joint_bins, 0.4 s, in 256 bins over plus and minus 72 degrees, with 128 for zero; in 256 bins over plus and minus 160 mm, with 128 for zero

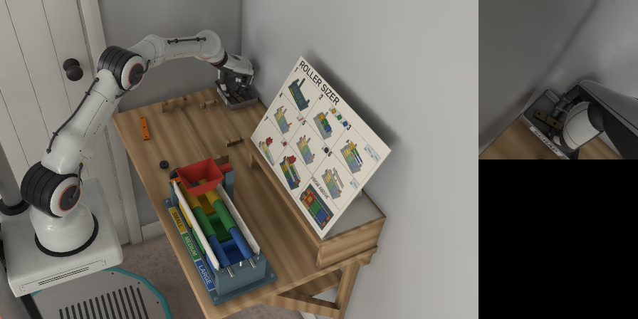R joints -36 53 63 -36 38 32, 748 457 13, -1 0 -100, 98 21 0, 25, tips 21 42 176, 33 88 178, 9 89 178, -14 62 80, -31 60 72. Torso joints 454. Base. Camera 135 -995 1232, 28 65 -71, 92 -39 2

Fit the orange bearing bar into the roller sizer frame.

128 127 128 128 129 127 51 128 128 128 128 129 128 128 128 128 128 126 135 128 125 135 128 128 128 128
